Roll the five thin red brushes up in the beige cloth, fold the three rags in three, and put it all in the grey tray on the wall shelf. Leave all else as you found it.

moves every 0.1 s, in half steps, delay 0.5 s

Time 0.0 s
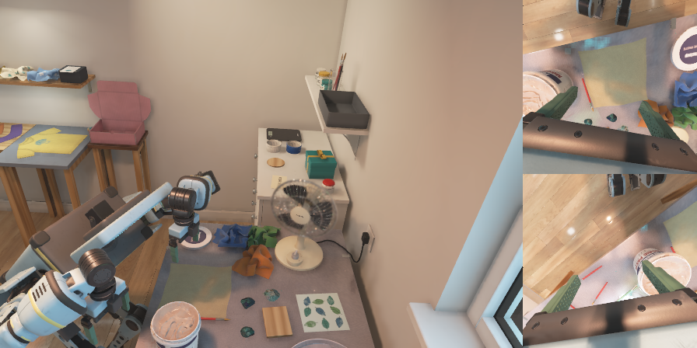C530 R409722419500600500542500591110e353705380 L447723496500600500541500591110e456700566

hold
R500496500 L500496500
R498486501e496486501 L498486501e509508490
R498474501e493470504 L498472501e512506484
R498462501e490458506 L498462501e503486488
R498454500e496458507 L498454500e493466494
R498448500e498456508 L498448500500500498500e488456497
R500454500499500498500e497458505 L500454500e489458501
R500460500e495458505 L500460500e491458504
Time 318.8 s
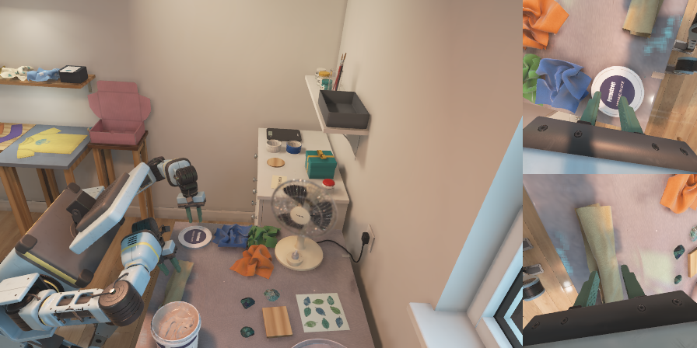C530 R433759505535593499593464497040e415712428 L444751570517598486402517503032e391726634

R500490500e502502500 L500490500e505508497
R498474500e501498502 L498472500e510506494
R498458500500500498500e499488504 L498458500e511498490
R498448500e497480505 L498450500500500498500e509488488
R500442502e495470505 L500444500e507478487
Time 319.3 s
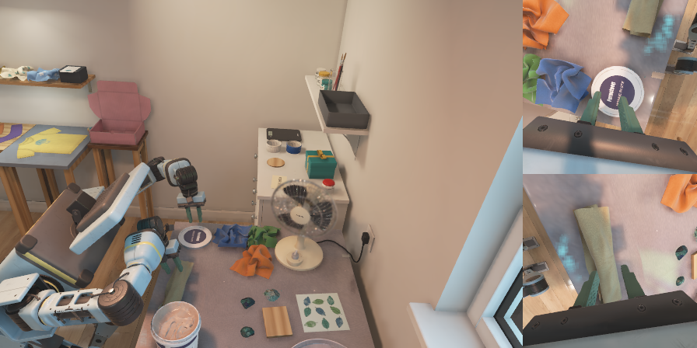C530 R434758505534594499594466497040e415712428 L444751570517598486402517503032e391726634

R500454500e493470504 L500454500500500500500e505476489
R500466500e495474503 L500466500e502478490
R502464500e495474503 L500464500e502476490
R502460500e493470502 L500460500e502474490
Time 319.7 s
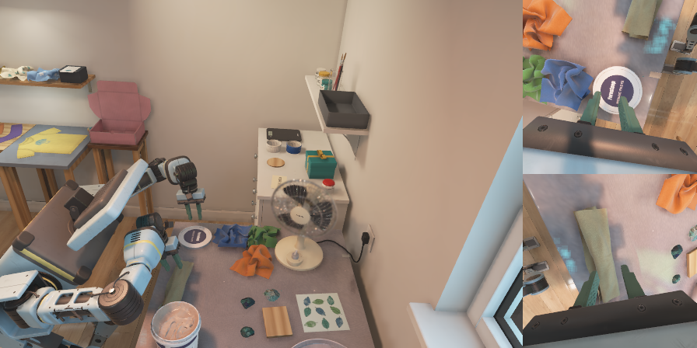C530 R433751505535594499594465497040e414709429 L443743570517597486402518503032e393725632

R500468500e495474503 L502468500e502478492
R500474500e497482503 L502474499e502484490
R502476500e497482503 L502476500500500502500e502484490
R502486499500500502500e500490502 L502486500e502492492
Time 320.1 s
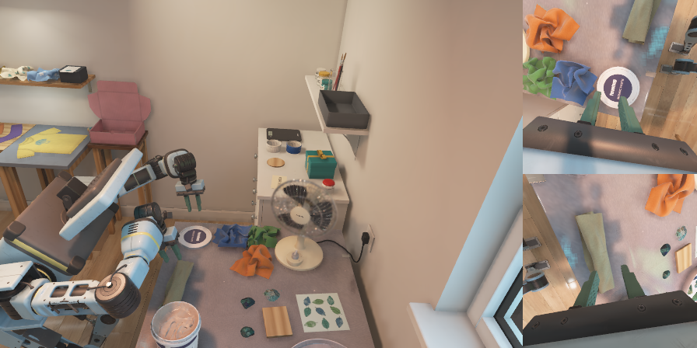C530 R433742505535594499594465497040e413703430 L443734570518597486402518503032e394720629

Re501502502 Le504502493
hold
hold
hold
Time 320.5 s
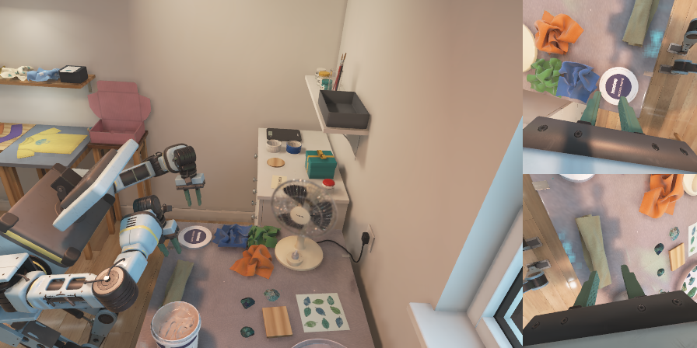C530 R434734505535594499594465497040e412698430 L444727570517597486402518503032e394716627

hold
B502502500
B506506500
B512513500
